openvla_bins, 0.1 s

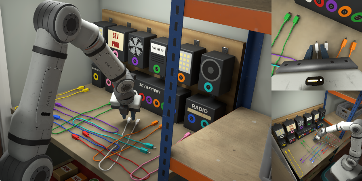R -27 101 1375, 9 61 79, 97 13 -20, 26. Camera 667, 4 -92 -40

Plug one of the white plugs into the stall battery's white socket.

128 129 129 128 128 128 59
